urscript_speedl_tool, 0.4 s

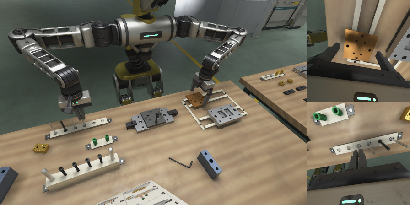R -269 552 448, 0 100 0, -92 0 -40, 4. L 294 577 660, 0 100 0, 39 0 -92, 110. Base. Camera 627, 5 70 71, 100 -8 0

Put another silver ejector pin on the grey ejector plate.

speedl(in_tool([0.007, -0.050, -0.076, 0.00, 0.00, 0.00]), a=5) # right
rq_move(254) # right
speedl(in_tool([0.000, 0.000, 0.000, 0.00, 0.00, 0.00]), a=5) # left
rq_move(0) # left
set_base([0.000, 0.000, 0.000])
